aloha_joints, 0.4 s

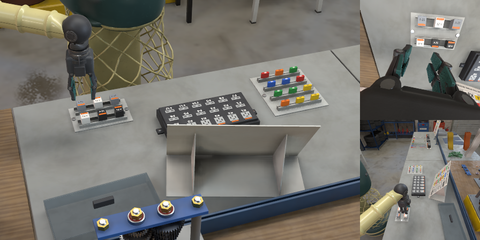R joints 124 82 58 124 95 90 -112, 553 -451 159, 0 0 -100, 46 89 0, 48. Torso joints 624. Base. Camera 1934 -1039 1336, -62 43 -66, 56 83 2
[2.172, 1.436, 1.012, 2.163, 1.653, 1.563, -1.954, 0.43, 0.624, 0.000, 0.000, 0.000]

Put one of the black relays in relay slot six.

[2.129, 1.313, 0.969, 2.201, 1.644, 1.450, -1.126, 0.38, 0.624, 0.000, 0.000, 0.000]
